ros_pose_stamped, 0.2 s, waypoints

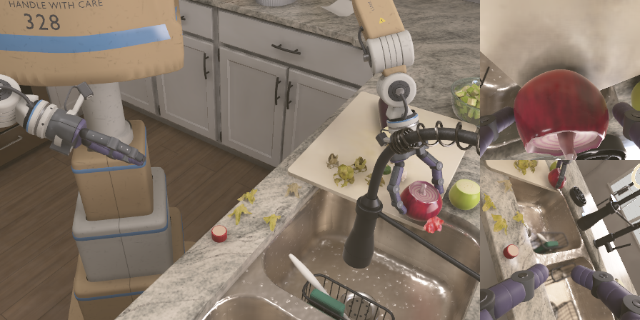R 392 109 210, 23 88 -42, 69 15 70, 20, tips 0 -18 146, 0 18 147. L 406 663 51, 42 23 -88, -36 93 7, 86, tips 0 56 146, 0 -47 147. Camera 1038 187 696, -78 12 -62, 16 99 0
right_pose: {position: {x: 0.3918, y: 0.1090, z: 0.2098}, orientation: {x: -0.382, y: -0.751, z: -0.527, w: 0.113}}
right_gripper: {position: 0.0196}
right_thumb: {thumb_x: 0.0000, thumb_y: -0.0185, thumb_z: 0.1459}
right_index: {index_x: 0.0000, index_y: 0.0177, index_z: 0.1467}
left_pose: {position: {x: 0.4064, y: 0.6628, z: 0.0507}, orientation: {x: -0.168, y: 0.955, z: 0.079, w: 0.233}}
left_gripper: {position: 0.0864}
left_thumb: {thumb_x: 0.0000, thumb_y: 0.0557, thumb_z: 0.1463}
left_index: {index_x: 0.0000, index_y: -0.0473, index_z: 0.1467}

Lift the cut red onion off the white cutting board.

right_pose: {position: {x: 0.3916, y: 0.1090, z: 0.2098}, orientation: {x: -0.382, y: -0.751, z: -0.527, w: 0.113}}
right_gripper: {position: 0.0198}
right_thumb: {thumb_x: 0.0000, thumb_y: -0.0183, thumb_z: 0.1461}
right_index: {index_x: 0.0000, index_y: 0.0181, index_z: 0.1468}
left_pose: {position: {x: 0.4061, y: 0.6628, z: 0.0507}, orientation: {x: -0.168, y: 0.955, z: 0.080, w: 0.233}}
left_gripper: {position: 0.0831}
left_thumb: {thumb_x: 0.0000, thumb_y: 0.0569, thumb_z: 0.1463}
left_index: {index_x: 0.0000, index_y: -0.0423, index_z: 0.1467}
